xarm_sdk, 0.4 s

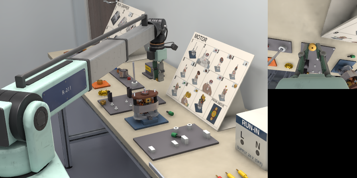R 761 691 70, 0 0 -100, 22 -98 0, 23. Base. Camera -27 -997 729, 34 87 -36, 92 -39 -6
arm.set_servo_cartesian([761.2, 691.3, 69.7, 179.9, 0.0, 12.4])
arm.set_gripper_position(206)
base.move(0.0, 0.0, 0.0)

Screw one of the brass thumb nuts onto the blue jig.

arm.set_servo_cartesian([725.1, 624.6, 121.7, 179.8, 0.1, 11.7])
arm.set_gripper_position(7)
base.move(0.0, 0.2, 0.0)
